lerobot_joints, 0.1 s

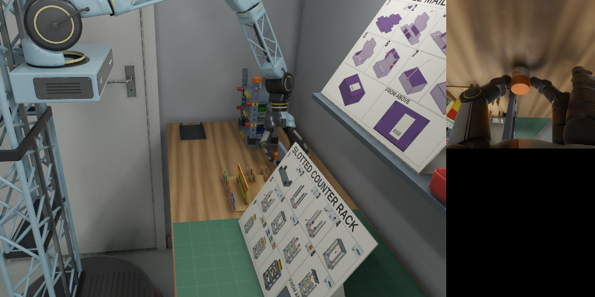R joints -19 69 -2 82 -24 36 38, 769 141 841, 0 -28 -96, 100 0 0, 34, tips 0 -30 176, 30 107 171, 0 27 178, -30 104 171. Torso joints 715. Base. Camera 349 -1068 1509, 15 88 -45, 99 -15 3
{"j1.pos": -18.6, "j2.pos": 69.3, "j3.pos": -2.1, "j4.pos": 82.1, "j5.pos": -23.9, "j6.pos": 36.0, "j7.pos": 37.9, "grip.pos": 22, "thumb_x.pos": 0.0, "thumb_y.pos": -30.0, "thumb_z.pos": 175.7, "index_x.pos": 30.3, "index_y.pos": 106.5, "index_z.pos": 171.0, "middle_x.pos": 0.0, "middle_y.pos": 27.5, "middle_z.pos": 177.8, "ring_x.pos": -30.3, "ring_y.pos": 104.3, "ring_z.pos": 170.9, "t1.pos": 714.6, "forward.pos": 0.0, "left.pos": 0.0, "turn_left.pos": 0.0}

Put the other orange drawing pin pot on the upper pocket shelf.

{"j1.pos": -18.6, "j2.pos": 66.7, "j3.pos": -2.0, "j4.pos": 83.7, "j5.pos": -23.6, "j6.pos": 36.9, "j7.pos": 37.5, "grip.pos": 13, "thumb_x.pos": 0.0, "thumb_y.pos": -16.5, "thumb_z.pos": 171.9, "index_x.pos": 30.3, "index_y.pos": 102.7, "index_z.pos": 172.8, "middle_x.pos": 0.0, "middle_y.pos": 7.3, "middle_z.pos": 171.3, "ring_x.pos": -30.3, "ring_y.pos": 97.3, "ring_z.pos": 174.9, "t1.pos": 714.8, "forward.pos": 0.2, "left.pos": 0.0, "turn_left.pos": 0.0}
